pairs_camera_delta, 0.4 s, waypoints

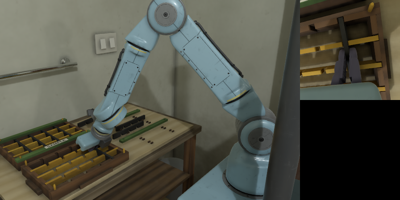R -197 167 913, -39 68 62, 67 -25 70, 7. Base. Camera 500, -1 -94 -33

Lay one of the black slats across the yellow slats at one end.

position x=+0 y=+0 z=+0 grip=+15 | base forward=+0 left=+0 turn_left=+0.0
